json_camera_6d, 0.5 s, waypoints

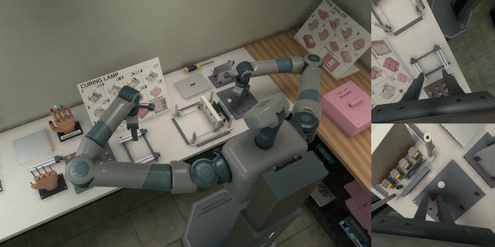R 275 -109 1816, -4 57 82, 45 -73 52, 26. L -230 40 1513, -4 57 82, 13 82 -56, 60. Base. Camera 1464, 4 -57 -82
{"right": {"position": [0.275, -0.109, 1.816], "rotation": [-0.892, -0.391, 0.228, 0.451, -0.725, 0.520], "gripper": 0.026}, "left": {"position": [-0.230, 0.040, 1.513], "rotation": [0.991, -0.082, 0.105, 0.127, 0.820, -0.558], "gripper": 0.060}, "base": [0.000, 0.000, 0.000]}

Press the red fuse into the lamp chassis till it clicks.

{"right": {"position": [0.275, -0.109, 1.816], "rotation": [-0.889, -0.396, 0.229, 0.456, -0.723, 0.519], "gripper": 0.000}, "left": {"position": [-0.230, 0.040, 1.513], "rotation": [0.992, -0.074, 0.101, 0.118, 0.821, -0.558], "gripper": 0.060}, "base": [0.000, 0.000, 0.000]}
